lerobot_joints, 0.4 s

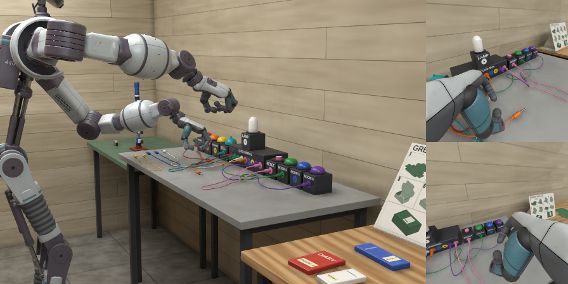R joints 79 98 -76 116 59 -41 85, 594 -566 306, 31 36 -88, 76 -65 1, 9, tips 24 37 133, 26 79 135, 9 54 93. L joints 48 11 -48 93 34 -63 41, 671 -200 93, -16 -44 -89, -94 34 0, 10, tips 25 -37 133, 26 -80 135, 9 -55 93. Torso joints 539. Base. Camera -360 -2345 553, 45 87 -17, 89 -46 -1
{"right_j1.pos": 79.0, "right_j2.pos": 98.0, "right_j3.pos": -76.0, "right_j4.pos": 116.2, "right_j5.pos": 58.7, "right_j6.pos": -41.3, "right_j7.pos": 84.6, "right_grip.pos": 8, "right_thumb_x.pos": 24.3, "right_thumb_y.pos": 36.9, "right_thumb_z.pos": 132.9, "right_index_x.pos": 26.3, "right_index_y.pos": 79.4, "right_index_z.pos": 135.1, "right_middle_x.pos": 8.8, "right_middle_y.pos": 53.9, "right_middle_z.pos": 93.2, "left_j1.pos": 48.1, "left_j2.pos": 10.9, "left_j3.pos": -48.3, "left_j4.pos": 93.0, "left_j5.pos": 33.9, "left_j6.pos": -62.8, "left_j7.pos": 40.8, "left_grip.pos": 8, "left_thumb_x.pos": 24.5, "left_thumb_y.pos": -36.8, "left_thumb_z.pos": 133.4, "left_index_x.pos": 26.0, "left_index_y.pos": -79.9, "left_index_z.pos": 135.2, "left_middle_x.pos": 8.7, "left_middle_y.pos": -54.5, "left_middle_z.pos": 92.7, "t1.pos": 539.3, "forward.pos": 0.0, "left.pos": 0.0, "turn_left.pos": 0.0}

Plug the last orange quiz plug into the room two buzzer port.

{"right_j1.pos": 79.0, "right_j2.pos": 98.0, "right_j3.pos": -76.0, "right_j4.pos": 116.2, "right_j5.pos": 58.7, "right_j6.pos": -41.3, "right_j7.pos": 84.5, "right_grip.pos": 8, "right_thumb_x.pos": 24.2, "right_thumb_y.pos": 37.1, "right_thumb_z.pos": 132.1, "right_index_x.pos": 26.5, "right_index_y.pos": 79.8, "right_index_z.pos": 135.0, "right_middle_x.pos": 8.8, "right_middle_y.pos": 53.9, "right_middle_z.pos": 93.3, "left_j1.pos": 44.6, "left_j2.pos": 7.0, "left_j3.pos": -48.5, "left_j4.pos": 94.2, "left_j5.pos": 21.3, "left_j6.pos": -65.3, "left_j7.pos": 51.8, "left_grip.pos": 8, "left_thumb_x.pos": 24.4, "left_thumb_y.pos": -36.7, "left_thumb_z.pos": 133.9, "left_index_x.pos": 25.9, "left_index_y.pos": -79.7, "left_index_z.pos": 135.1, "left_middle_x.pos": 8.8, "left_middle_y.pos": -54.6, "left_middle_z.pos": 92.5, "t1.pos": 539.3, "forward.pos": 0.0, "left.pos": -0.1, "turn_left.pos": 0.0}
